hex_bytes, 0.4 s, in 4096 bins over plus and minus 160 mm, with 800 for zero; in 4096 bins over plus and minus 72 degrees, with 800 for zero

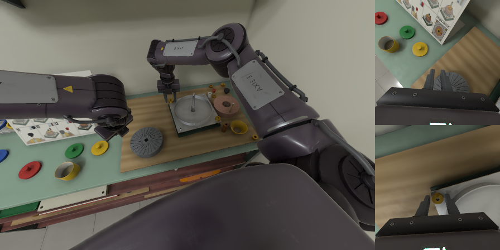R -95 503 532, 0 100 0, 100 0 8, 38. L -280 424 271, -41 86 29, 57 0 82, 15. Base. Head -25 54. Camera 1439, 0 82 58, 100 0 0

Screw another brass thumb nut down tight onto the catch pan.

8077FD8047FB7FE2D6A7C800800800800800800DD9800800800800800
